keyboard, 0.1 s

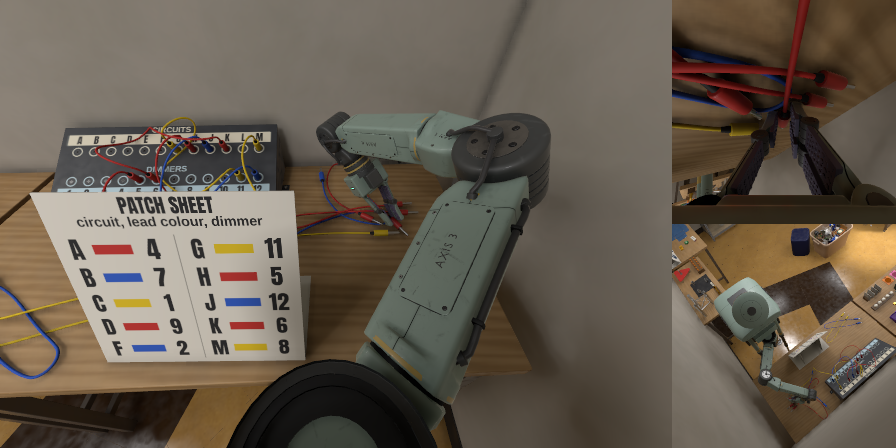R 140 468 463, 57 75 -35, 76 -32 57, 15. Base. Head -2 47. Camera 1312, 0 73 68, 100 0 0

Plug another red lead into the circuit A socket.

> r1 x15
